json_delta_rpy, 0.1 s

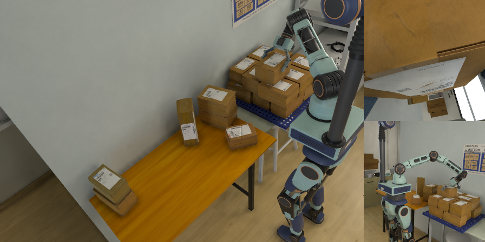R 478 -257 997, 0 71 -71, -100 1 0, 135. Base. Camera -332 1011 2027, 60 -41 -68, -67 -72 -16

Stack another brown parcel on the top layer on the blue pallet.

{"arm": {"position": {"x": 0.1, "y": 0.1, "z": -0.9}, "grip": 1.00}}
